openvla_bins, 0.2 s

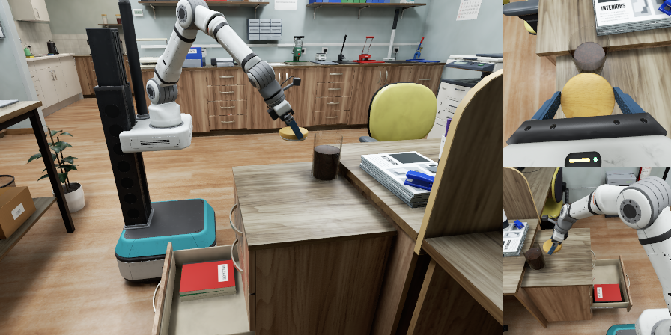R 151 -131 1007, 54 72 43, 16 42 -89, 99. Camera 955, -1 -91 -41

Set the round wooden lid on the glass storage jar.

150 117 126 128 128 128 199
